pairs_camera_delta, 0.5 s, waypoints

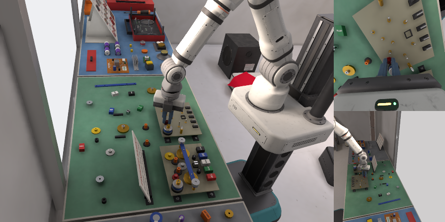R 1 36 1029, -9 77 63, 98 19 -9, 11. Base. Camera 730, 10 -77 -63

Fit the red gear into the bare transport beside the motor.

position x=-1 y=+8 z=+6 rotation rx=+0.1 ry=-0.1 rz=+0.2 grip=+15 | base forward=+0 left=+0 turn_left=+0.0
